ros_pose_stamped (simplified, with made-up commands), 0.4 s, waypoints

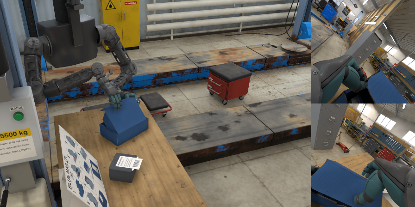R 526 -10 997, 14 2 -99, 99 2 14, 64, tips 15 6 125, 21 85 126, 4 85 125, -12 86 121. L 519 127 940, 92 -33 -21, -33 -94 0, 0, tips 13 -34 124, 17 -49 125, 4 -50 124, -12 -53 121. Base. Camera 1816 -772 1879, -67 55 -51, 63 78 1
right_pose: {position: {x: 0.5257, y: -0.0103, z: 0.9968}, orientation: {x: 0.698, y: 0.712, z: 0.057, w: 0.043}}
right_gripper: {position: 0.0643}
right_thumb: {thumb_x: 0.0148, thumb_y: 0.0059, thumb_z: 0.1246}
right_index: {index_x: 0.0213, index_y: 0.0853, index_z: 0.1256}
right_middle: {middle_x: 0.0038, middle_y: 0.0852, middle_z: 0.1254}
right_ring: {ring_x: -0.0121, ring_y: 0.0855, ring_z: 0.1214}
left_pose: {position: {x: 0.5185, y: 0.1275, z: 0.9403}, orientation: {x: 0.765, y: -0.133, z: 0.621, w: 0.105}}
left_gripper: {position: 0.0002}
left_thumb: {thumb_x: 0.0127, thumb_y: -0.0343, thumb_z: 0.1245}
left_index: {index_x: 0.0171, index_y: -0.0493, index_z: 0.1245}
left_middle: {middle_x: 0.0045, middle_y: -0.0497, middle_z: 0.1238}
left_ring: {ring_x: -0.0118, ring_y: -0.0528, ring_z: 0.1207}
base: {forward: 0.0000, left: 0.0000, turn_left: 0.000}

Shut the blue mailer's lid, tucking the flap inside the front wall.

right_pose: {position: {x: 0.5235, y: -0.0105, z: 1.0006}, orientation: {x: 0.698, y: 0.715, z: 0.015, w: 0.009}}
right_gripper: {position: 0.0686}
right_thumb: {thumb_x: 0.0151, thumb_y: 0.0037, thumb_z: 0.1241}
right_index: {index_x: 0.0212, index_y: 0.0865, index_z: 0.1258}
right_middle: {middle_x: 0.0039, middle_y: 0.0856, middle_z: 0.1251}
right_ring: {ring_x: -0.0121, ring_y: 0.0869, ring_z: 0.1214}
left_pose: {position: {x: 0.5178, y: 0.1273, z: 0.9401}, orientation: {x: 0.766, y: -0.135, z: 0.619, w: 0.108}}
left_gripper: {position: 0.0044}
left_thumb: {thumb_x: 0.0128, thumb_y: -0.0309, thumb_z: 0.1245}
left_index: {index_x: 0.0168, index_y: -0.0527, index_z: 0.1248}
left_middle: {middle_x: 0.0044, middle_y: -0.0528, middle_z: 0.1241}
left_ring: {ring_x: -0.0118, ring_y: -0.0568, ring_z: 0.1207}
base: {forward: -0.0001, left: 0.0000, turn_left: 0.000}
